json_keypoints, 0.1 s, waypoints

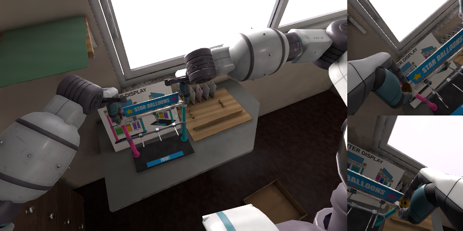R 654 151 343, 0 0 -100, 100 -1 0, 13, tips 20 34 153, 24 80 155, 9 54 88. L 618 433 344, 0 0 -100, -100 5 0, 13, tips 23 -33 153, 23 -79 155, 9 -53 87. Base. Camera 132 279 865, 63 -9 -77, -21 -98 -5
{"right": {"points": [654.3, 151.0, 462.6, 637.4, 150.9, 342.7, 670.1, 150.7, 342.5], "thumb": [20.3, 33.8, 153.0], "index": [23.6, 79.8, 155.3], "middle": [9.1, 53.9, 88.3]}, "left": {"points": [618.0, 433.0, 464.4, 601.2, 434.2, 344.5, 633.8, 432.4, 344.4], "thumb": [23.1, -33.2, 153.4], "index": [23.4, -79.1, 154.9], "middle": [8.9, -53.4, 86.6]}, "base": [0.0, 0.0, 0.000]}

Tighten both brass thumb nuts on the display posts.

{"right": {"points": [655.4, 151.9, 462.6, 641.3, 139.1, 342.7, 669.3, 163.3, 342.5], "thumb": [20.6, 30.0, 152.1], "index": [23.3, 82.5, 154.4], "middle": [9.1, 53.9, 89.4]}, "left": {"points": [616.5, 431.4, 464.4, 601.6, 420.7, 344.4, 630.5, 443.0, 344.4], "thumb": [22.1, -30.2, 152.4], "index": [23.2, -82.1, 154.0], "middle": [8.9, -53.6, 86.7]}, "base": [0.1, 0.1, 0.001]}
